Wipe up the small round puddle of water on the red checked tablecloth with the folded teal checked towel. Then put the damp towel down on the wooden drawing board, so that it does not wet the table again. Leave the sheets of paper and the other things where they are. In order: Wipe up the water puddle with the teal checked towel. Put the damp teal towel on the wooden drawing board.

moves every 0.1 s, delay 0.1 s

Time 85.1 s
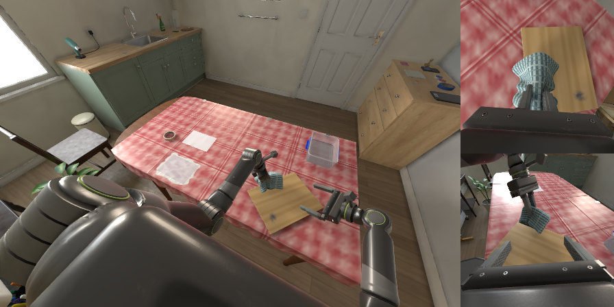C550 R579654319441550564567485573110e579633218 L550670348548588501512494401020e479627289

L516498493501508498500
hold
hold
hold
hold
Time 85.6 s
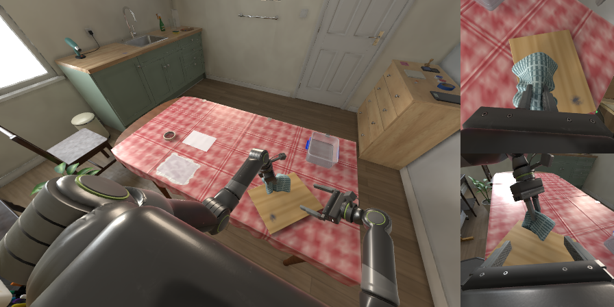C550 R579653319441550564567485573110e580633218 L552670347549587499508495400020e481626289

L499499499
hold
L506499496501504499500
L517498491502509498500
L528498486502513498500
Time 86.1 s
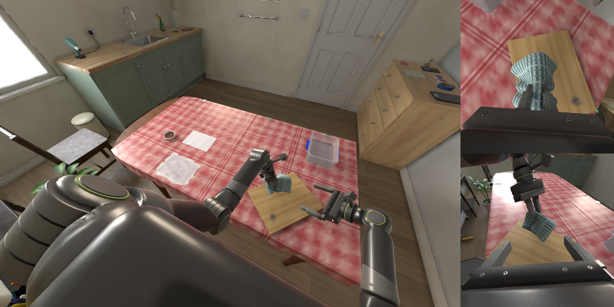C550 R579653319441550564567485573110e580633218 L556670346550587497502496400020e484625289

L534499483502516498500
L534504483502516497500
L532513485502514497500
L524523489502509498500
L513529494501504499500
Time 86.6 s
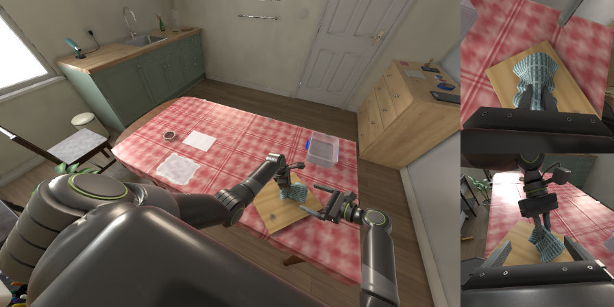C550 R579654320441550564567485573110e579633218 L575678337551585487476499403020e494616294

L505529497
L502523499
L500514499
hold
hold
